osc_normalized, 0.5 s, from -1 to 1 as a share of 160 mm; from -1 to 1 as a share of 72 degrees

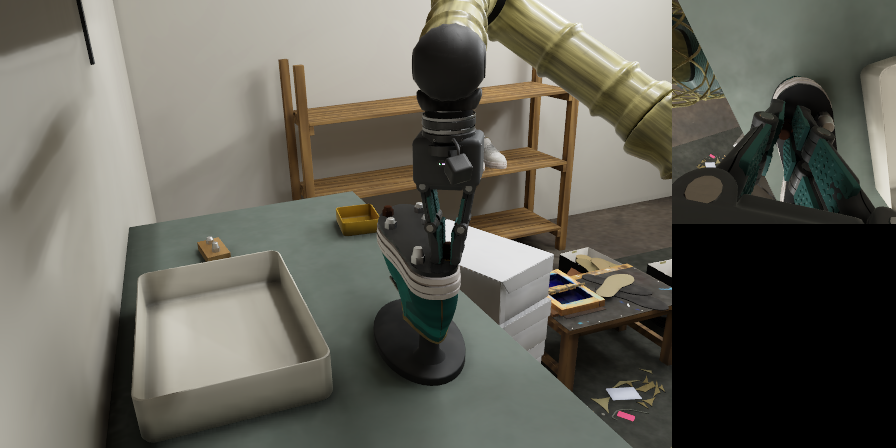R 512 -42 205, 0 -1 -100, 97 -23 0, 12. Base. Camera 581 648 517, 10 -92 -37, -99 -8 -7

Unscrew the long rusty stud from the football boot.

[-0.001, 0.000, 0.002, 0.005, 0.004, 0.819, 0.84, 0.000, 0.000, 0.000]
